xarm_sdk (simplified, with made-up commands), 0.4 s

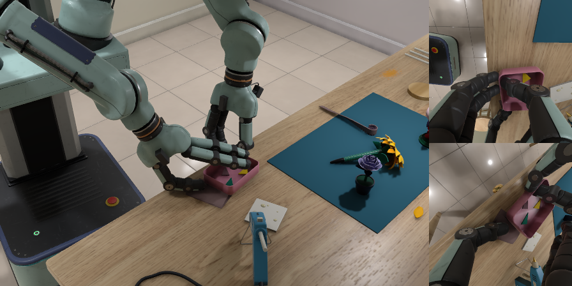R 716 160 11, 27 44 -86, 41 76 51, 94, tips 0 5 166, 15 122 159, -15 121 160. L 676 262 31, 8 -19 -98, 97 24 4, 0, tips 0 10 176, 15 -11 178, -15 -10 178. Camera 1375 -238 745, -65 43 -62, 55 84 1
right.set_servo_cartesian([715.7, 160.0, 11.1, 149.2, 1.6, 150.8])
right.set_gripper_position(523)
right.move_thumb(0.0, 5.0, 166.1)
right.move_index(15.2, 121.6, 159.0)
right.move_middle(-15.2, 120.8, 160.5)
left.set_servo_cartesian([675.9, 262.5, 30.7, 177.9, 11.7, 103.5])
left.set_gripper_position(0)
left.move_thumb(0.0, 10.2, 176.4)
left.move_index(15.2, -11.4, 178.1)
left.move_middle(-15.2, -10.4, 178.0)

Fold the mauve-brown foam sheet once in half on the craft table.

right.set_servo_cartesian([715.8, 160.1, 12.8, 149.2, 1.6, 150.8])
right.set_gripper_position(527)
right.move_thumb(0.0, 4.0, 166.7)
right.move_index(15.2, 121.7, 159.0)
right.move_middle(-15.2, 125.5, 155.8)
left.set_servo_cartesian([676.1, 262.2, 30.6, 178.0, 11.7, 103.4])
left.move_thumb(0.0, 3.5, 173.3)
left.move_index(15.2, -5.0, 176.0)
left.move_middle(-15.2, -4.4, 175.5)
